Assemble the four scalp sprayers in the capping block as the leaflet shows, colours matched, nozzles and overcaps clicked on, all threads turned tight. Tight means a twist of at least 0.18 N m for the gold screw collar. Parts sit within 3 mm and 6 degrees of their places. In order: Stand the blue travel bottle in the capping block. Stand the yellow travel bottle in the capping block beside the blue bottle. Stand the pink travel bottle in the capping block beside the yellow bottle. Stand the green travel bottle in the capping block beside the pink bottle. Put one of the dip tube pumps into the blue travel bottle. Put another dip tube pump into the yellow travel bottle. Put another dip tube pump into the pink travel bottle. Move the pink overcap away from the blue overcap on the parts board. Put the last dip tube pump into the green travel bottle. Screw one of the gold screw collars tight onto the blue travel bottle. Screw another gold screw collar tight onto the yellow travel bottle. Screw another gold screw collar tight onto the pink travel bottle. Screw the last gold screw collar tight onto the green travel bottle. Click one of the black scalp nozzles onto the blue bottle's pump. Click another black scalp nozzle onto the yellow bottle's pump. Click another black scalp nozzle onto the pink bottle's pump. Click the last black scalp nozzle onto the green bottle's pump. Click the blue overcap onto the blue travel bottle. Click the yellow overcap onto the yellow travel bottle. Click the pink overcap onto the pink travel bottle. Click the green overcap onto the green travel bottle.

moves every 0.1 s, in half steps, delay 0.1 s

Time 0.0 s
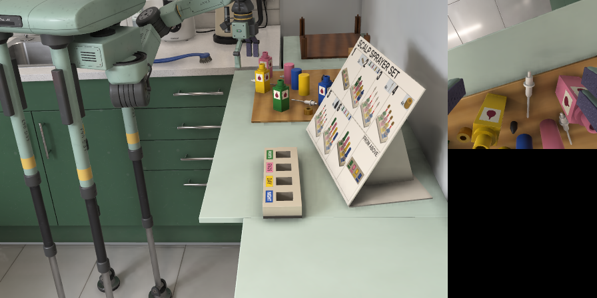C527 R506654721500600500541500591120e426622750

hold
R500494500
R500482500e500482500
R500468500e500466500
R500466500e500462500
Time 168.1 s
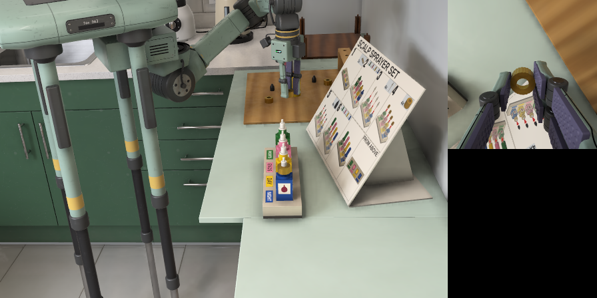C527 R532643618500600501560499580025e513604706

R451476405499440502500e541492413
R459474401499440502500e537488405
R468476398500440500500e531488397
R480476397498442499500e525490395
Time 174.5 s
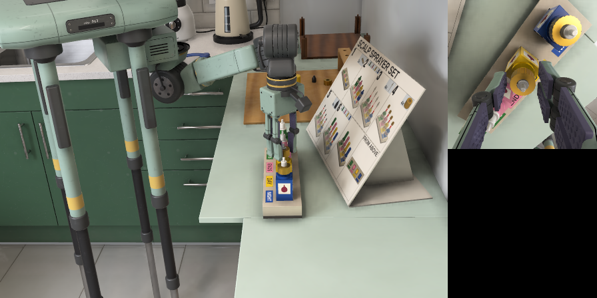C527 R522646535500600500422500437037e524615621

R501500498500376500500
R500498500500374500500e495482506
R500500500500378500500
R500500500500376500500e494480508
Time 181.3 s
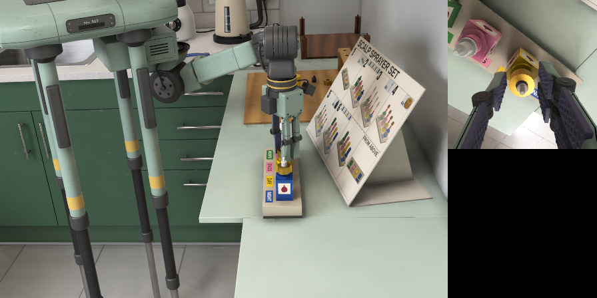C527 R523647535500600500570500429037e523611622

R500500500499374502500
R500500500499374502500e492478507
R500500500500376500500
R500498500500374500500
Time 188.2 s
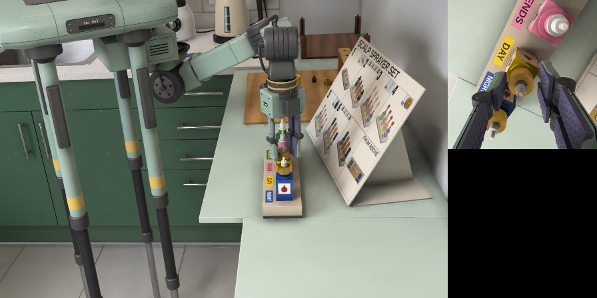C527 R523648535500600500585500553037e521606623

R502500501500376500500e503506500
R500498500500376500500
R500500500500374500500
R500500500500374500500e502500501
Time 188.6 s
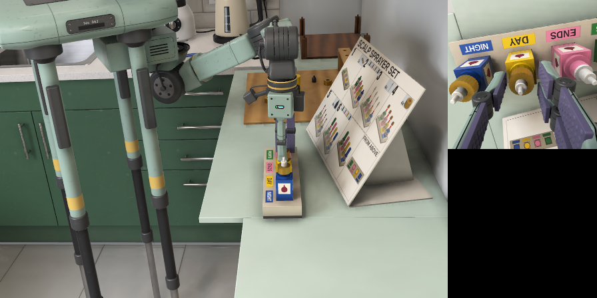C527 R523647535500600500511500599037e521607623

R500500500500376500500
R500500500500404500463
R500500500500448500500
hold
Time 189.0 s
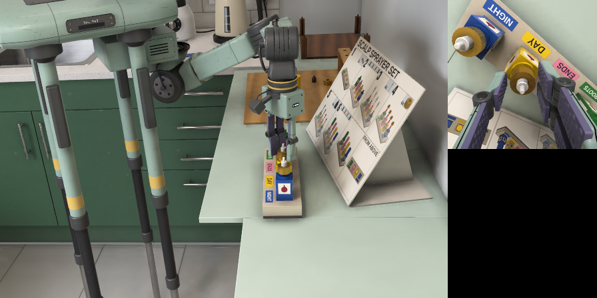C527 R523647535500600500438500579030e521606624

hold
hold
hold
hold
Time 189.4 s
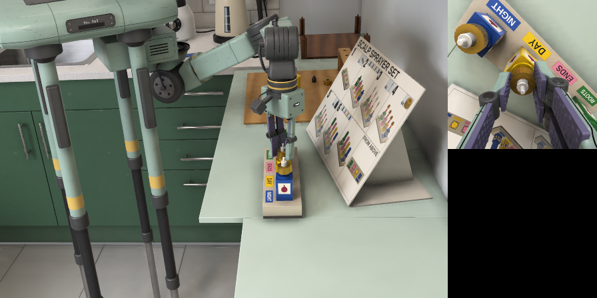C527 R523647535500600500438500578026e521606624

hold
R500500500500526500500
R500500500500570500500e504510498
R500500500500578500500
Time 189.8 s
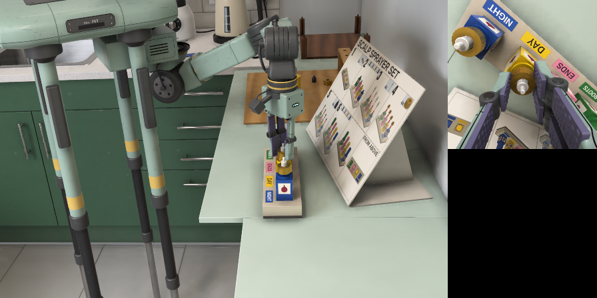C527 R523648535500600500457500591025e521607623

R500500500500542500500
R500500500500512500500
hold
hold
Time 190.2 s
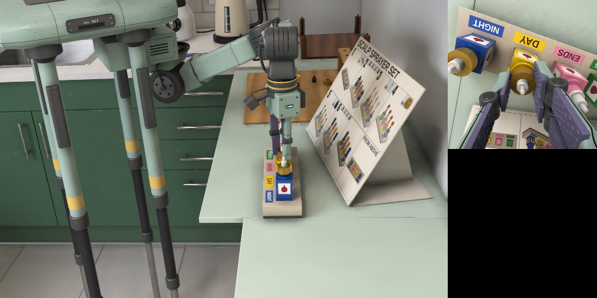C527 R523648535500600500475500597025e522608623

R500500500500546500500
R500500500500594500500e505514497
R500500500500614500500
R500500500500614500500e505516497
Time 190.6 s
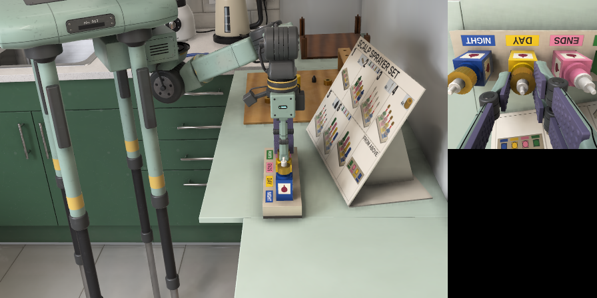C527 R523648535500600500528500596025e523610623

R500502500500616500500
R500502500500618500500e504516495
R500500500500616500500
R500500500500614500500e504514495
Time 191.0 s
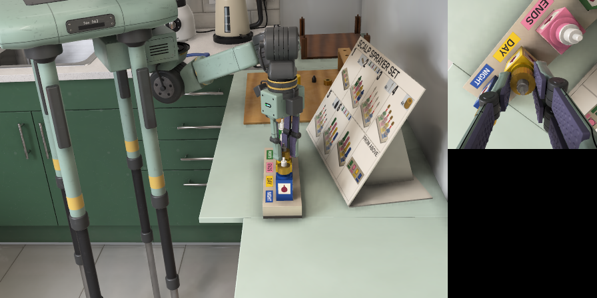C527 R523648535500600500585500553025e524613622

R500502500500616500500
R500502500501616498500e502514494
R500502500501616498500
R502500501500614500500e502510497
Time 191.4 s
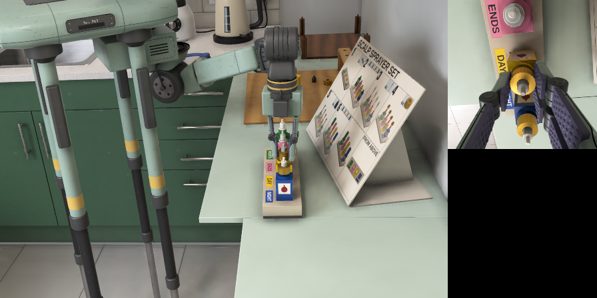C527 R522648535500600500593500463025e524617620

R502500501500618500500e500500503
R502502501498618499500e499488507
R502502501500616497500
R502500501501612498500e500504500
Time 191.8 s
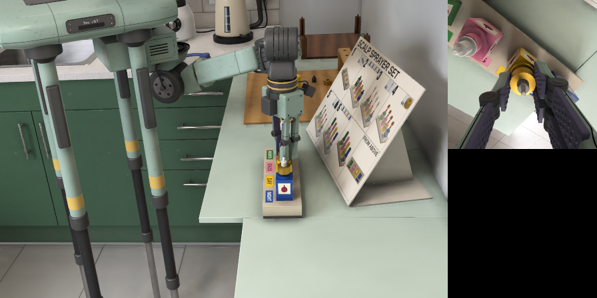C527 R522648536500600500534500406025e525617621

R501500498500584500500
R501500498500560500500
R500500500500546500500
R500500500498542499500e502500501
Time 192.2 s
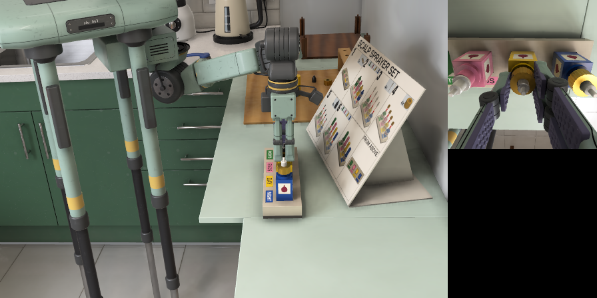C527 R523648535499600500485500401025e525619620

R500500500498542499500e499490504
R500500500500542500500e495480506
R500500500500542500500
R500500500500542500500
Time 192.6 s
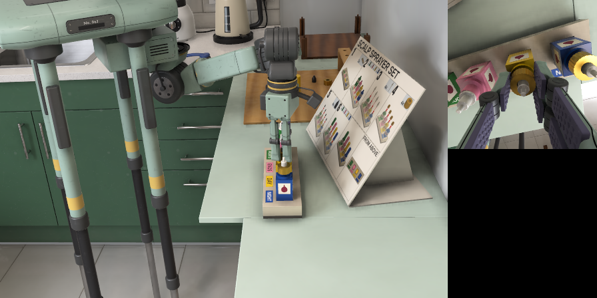C527 R523648535500600500458500409026e524616621

R500500500500544500500e500500500
R500500500500544500500
R500500500500538500500
R500500500500532500500
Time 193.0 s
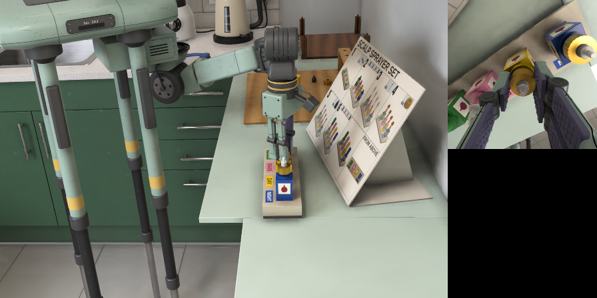C527 R523648535500600500434500425026e524617621

R500500500500526500500
R500500500500518500500
R500500500500510500500
hold
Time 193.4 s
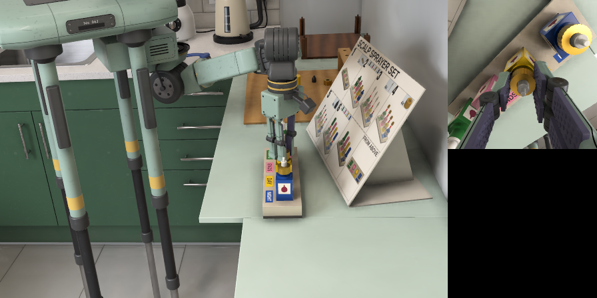C527 R523648535500600500425500434025e524617620

hold
R500500500500502500518
hold
hold
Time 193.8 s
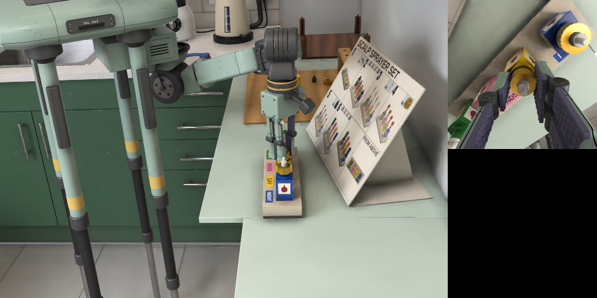C527 R523648535500600500424500435034e524617620

hold
hold
hold
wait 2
R500474500
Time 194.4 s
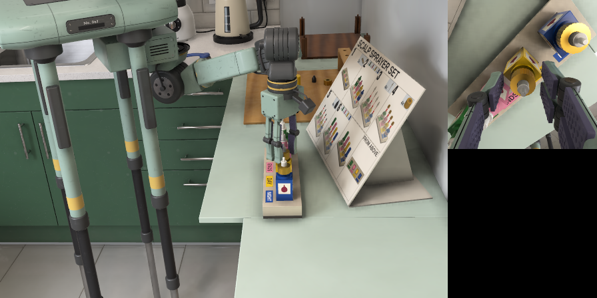C527 R523648535500600500424500435044e524617620

R500446503500498500500e485468496
R499426520500490500500e487458507
R499428540500482500500e495460526
R502446568500468500500e512470558
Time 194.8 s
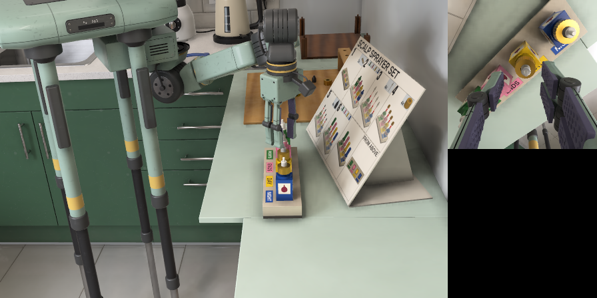C527 R523635539500600500428500430044e522610622

R500470590500458500500
R501492605500452500500
R500506610502450501500e530500608
R501512611502448501500e521498611
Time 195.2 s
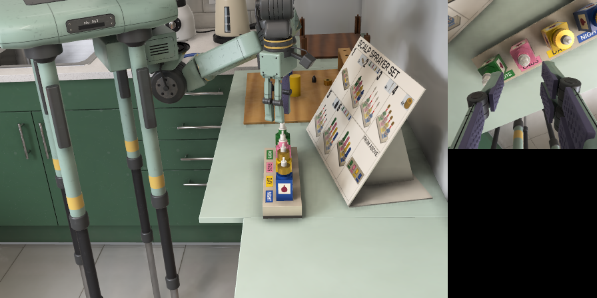C527 R523631557501600499450499413044e527608636

R501512608502450501500e513498610
R500512610502448501500e506500612
R500514612503448502500e499502614
R500512610502450504500e491502611
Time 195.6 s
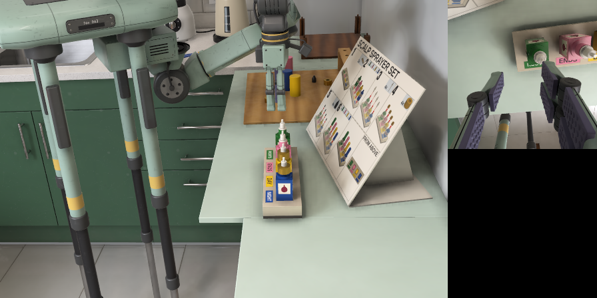C527 R523634582501600499489499401044e530608665

R500512610500448503500e483504612
R501512608502448501500e474504610
R501512608502450501500e468506608
R500512610502450501500e460508609
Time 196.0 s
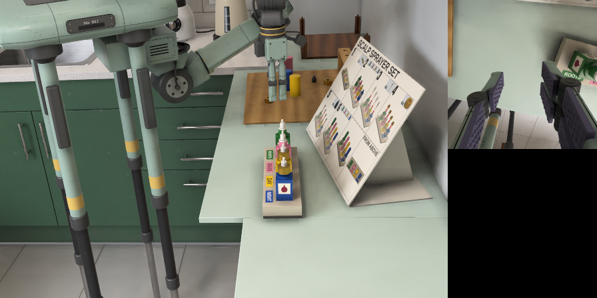C527 R523636602501600499522499402044e527609683

R498512608502450501500e452510605
R500512607502450501500e445512602
R501512608502450501500e438514601
R500512610500450503500e427512598
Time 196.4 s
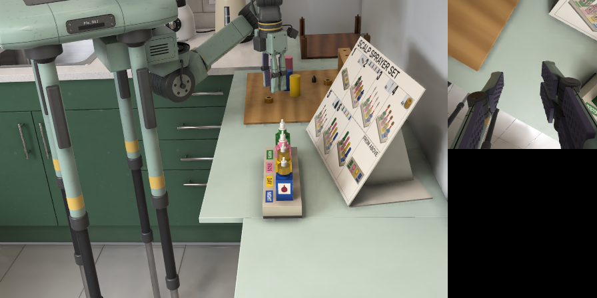C527 R523638624501600499555499416044e517611706

R501512611500448503500e400492597
R500512610502448501500e392490588
R500512610502450501500e399504576
R501512608502450501500e407516566
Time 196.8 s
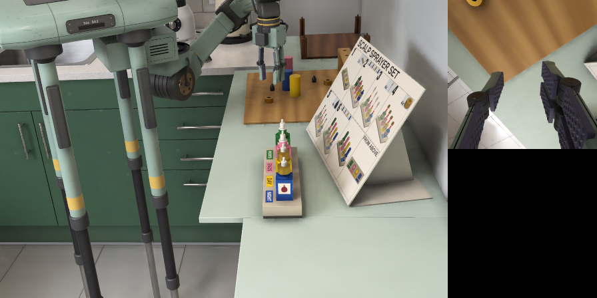C527 R523641650500600499584499445044e493612730

R502512607502450501500e390496555
R499516604502452501500e390496545
R498522596503456500500e405506537
R500534561501472498500
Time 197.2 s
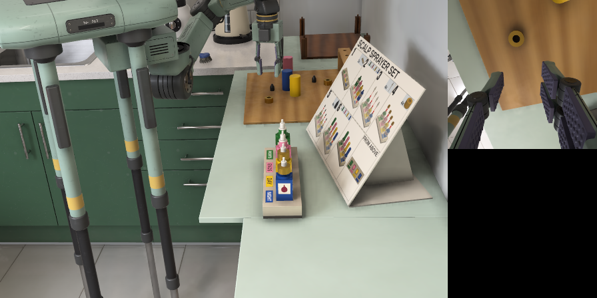C527 R523644669500600499596500474044e476612738

R502540530500486500500
R501528508
hold
hold
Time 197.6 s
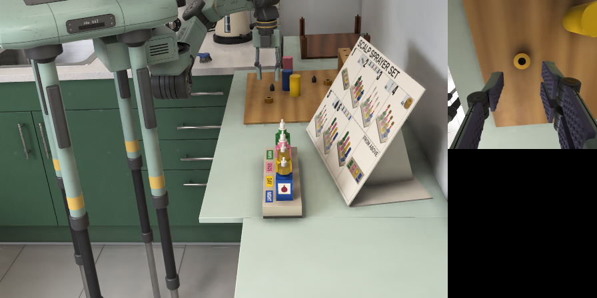C527 R523650676500600499599500483044e468617742

hold
R500520500e496502502
R499542502e483496502
R499558502e475492503
R499560502e481504505
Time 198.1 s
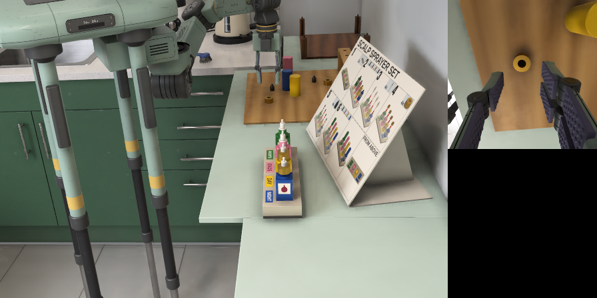C527 R523656676500600500599500483044e465616743

R499554502
R500544500
R501532498
R498524499
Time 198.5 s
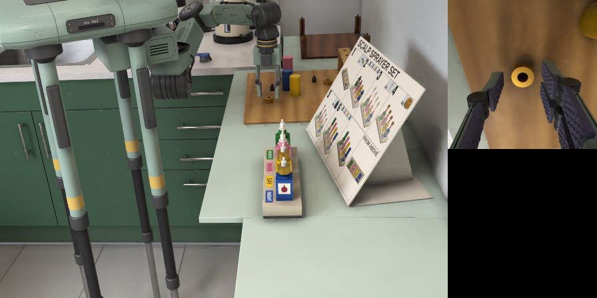C527 R523666676500600499599500483044e465619744

R500514500
hold
hold
R498500499500500500460
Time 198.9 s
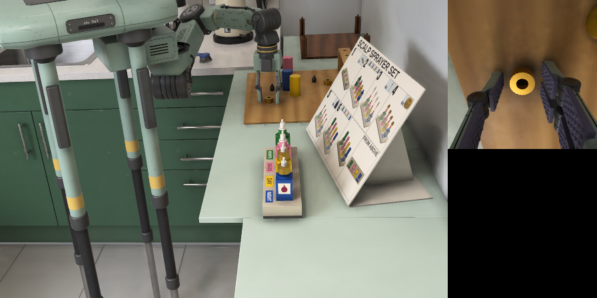C527 R523669676500600499599500483044e465621744

R498500499500500500460
R500500500500500500460
R500498500500500500461
hold
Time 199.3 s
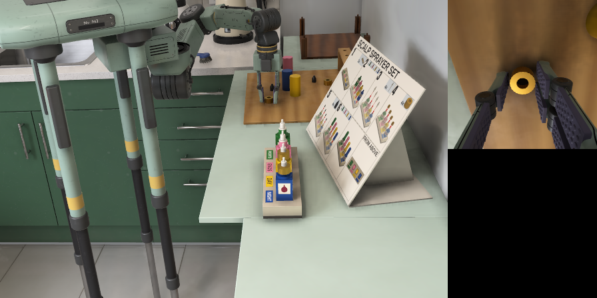C527 R523669676500600499599500483026e465621744

R500500500
hold
hold
hold
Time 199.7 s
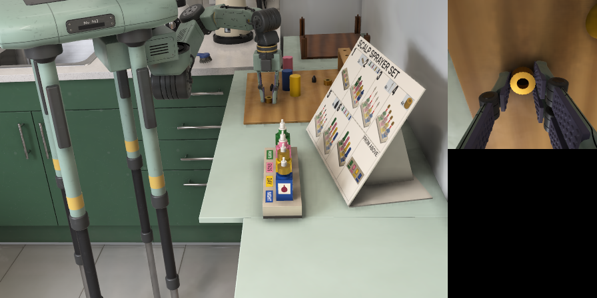C527 R523669676500600500599500483026e465621744

hold
R501474493500494500500
R500452477500486500500e511456483
R501446444500466500500e529430467
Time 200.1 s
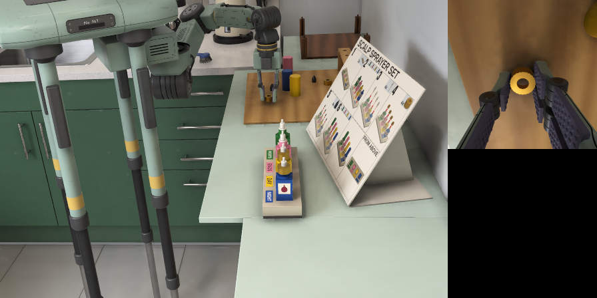C527 R523664674500600499599500488025e466617743

R500458413502448501500e556432458
R502464394500438500500e587456451
R503466393500434500500e603482451
R502466392497432500500e607492445
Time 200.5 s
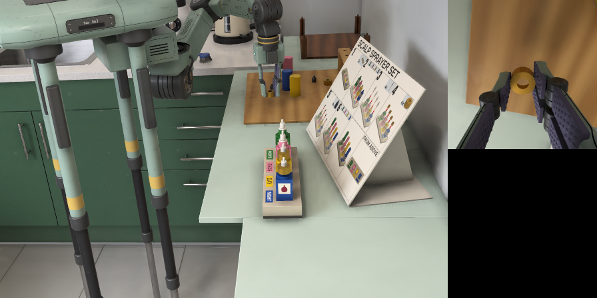C527 R523657657500600501597500523025e476607736

R502468392497432500500e605492435
R500468393498434499500e598490425
R500468393500434500500e594492416
R502466392500434500500e589494410
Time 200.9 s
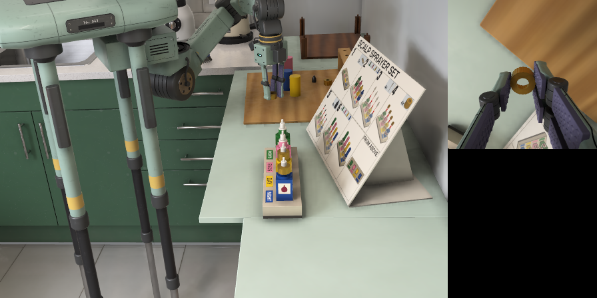C527 R523649631500600501572500570025e503604718

R503466390498432499500e583496402
R500468393498434499500e572500399
R500468393498434499500e567504393
R502466392498432499500e551494390
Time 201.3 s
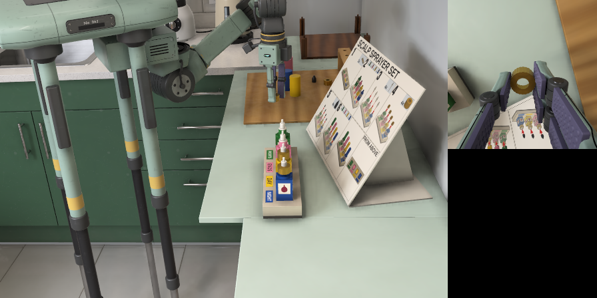C527 R523642609500600501532500595025e519603696

R501466389498432499500e537486389
R500466393498434499500e527488391
R502466392498434499500e521490389
R502468392498432499500e514494386
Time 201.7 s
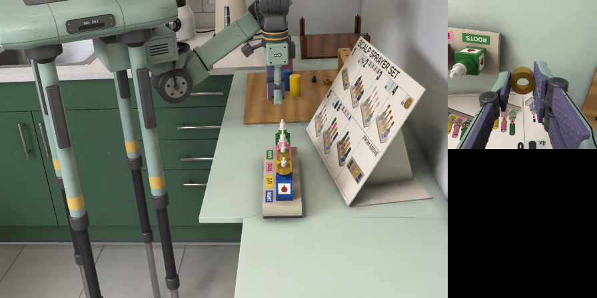C527 R524635586500600501484499599025e525601672

R500468390498432499500e501488389
R502468394498434499500e493492390
R502472394498436499500e485488394
R503498406498442499500
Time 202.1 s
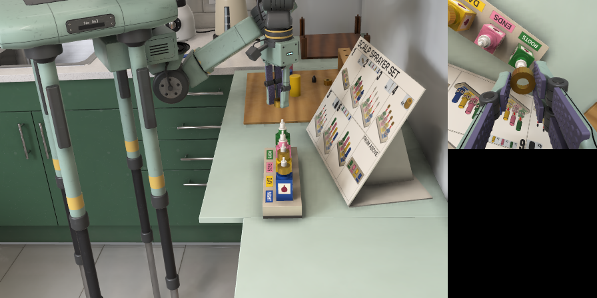C527 R524629566499600501445499584025e525599653

R502524420498450499500
R503544451498470499500
R504548482498488499500
R503534500
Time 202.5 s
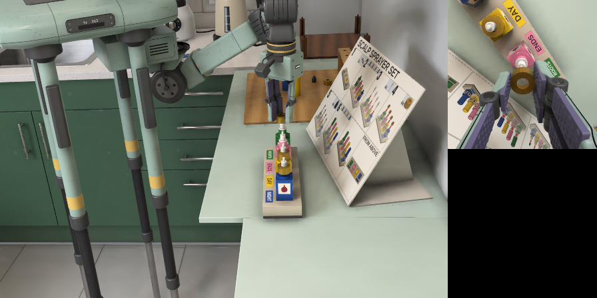C527 R524635552500600501423499564025e523601638

hold
hold
R500500500
R500502500
R500512500
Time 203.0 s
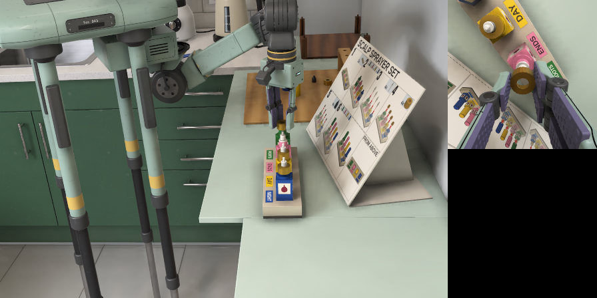C527 R524637552499600500423500564025e524601639

R502524501
R502532501
R500534500
R500530500
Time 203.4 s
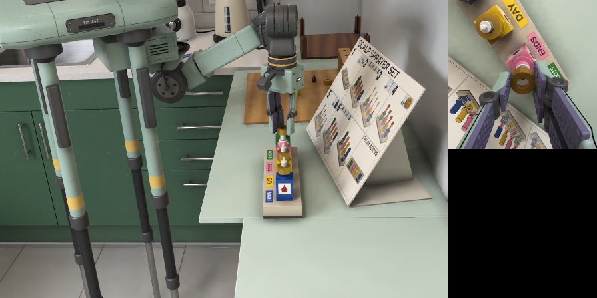C527 R524642552500600500423500564025e526604640

R500520500500508500500e502504507
R500510500498544499500e504508501
R500506500498584499500e510522497
R500504500500606500500
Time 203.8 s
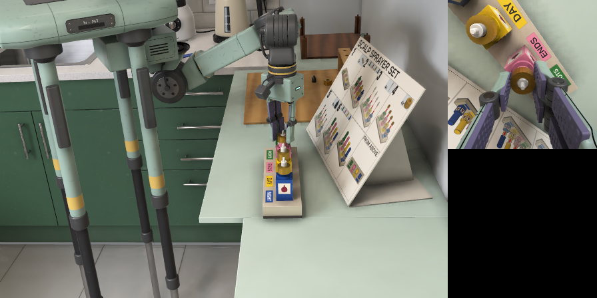C527 R524645552500600500431500573025e527605640

R500504500502612501500e512530492
R500504500500610500500
R500504500500614500500
R502504501500610500500e507526491
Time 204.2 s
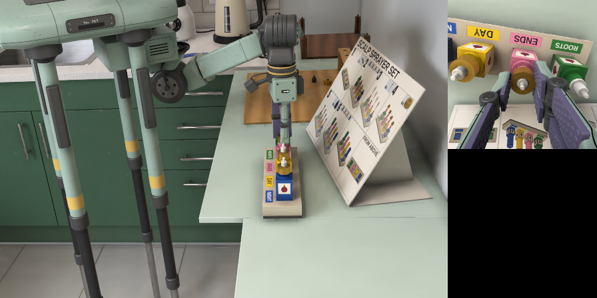C527 R524645552500600500502500600025e529611639

R502504501500612500500
R502504501500612500500e503508500
R502504501501612498500e499494502
R502504501501612498500
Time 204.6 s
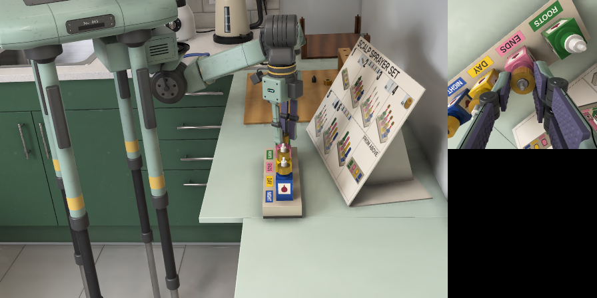C527 R524645552500600499573501568025e530615637

R502504501501610498500e500500500
R503504500500612500500e498492503
R503504500500614500500
R503504500500614500500e502510497
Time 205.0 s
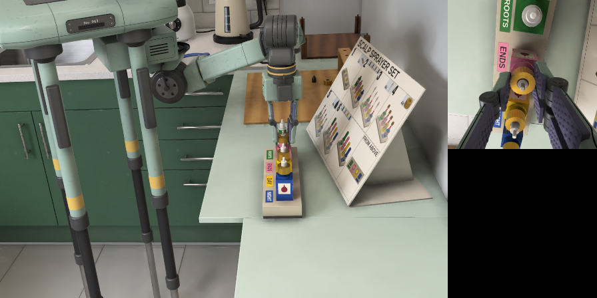C527 R524646552499600500600501496025e530614638

R503504500500612497500e499494504
R502506501500610497500
R503506500498612499500e503506500
R503504500500612500500e499496504
